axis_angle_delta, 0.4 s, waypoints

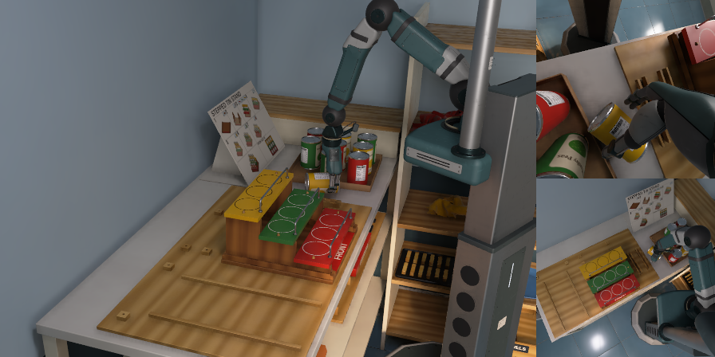R 467 127 72, 52 -34 -79, -63 47 -62, 88, tips 15 -5 125, 21 98 125, 4 99 125. Base. Camera -896 1641 969, 68 -61 -41, -67 -75 1

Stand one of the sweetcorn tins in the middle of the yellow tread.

position: 1.9 -1.1 -2.8; rotation: -0.09 -0.11 0.99 0.4; gripper: 8.9; thumb: 0.0 0.0 0.0; index: 0.0 0.0 0.0; middle: 0.0 0.0 0.0
base: 0.0 0.0 0.0
